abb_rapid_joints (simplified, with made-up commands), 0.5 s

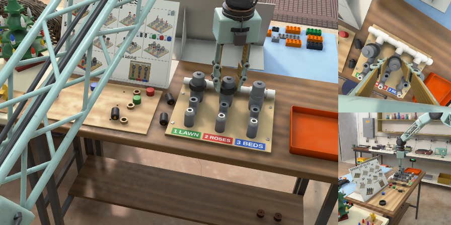R joints 41 57 75 0 48 -36, 748 -621 897, 0 0 -100, -9 -100 0, 53. Torso joints 177. Base. Camera -273 -190 1662, 75 -18 -63, -21 -98 3
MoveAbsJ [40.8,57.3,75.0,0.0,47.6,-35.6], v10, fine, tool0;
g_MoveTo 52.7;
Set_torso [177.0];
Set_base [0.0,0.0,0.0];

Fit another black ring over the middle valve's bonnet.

MoveAbsJ [40.8,57.3,74.9,0.1,47.8,12.7], v10, fine, tool0;
g_MoveTo 48.1;
Set_base [0.1,0.2,0.0];
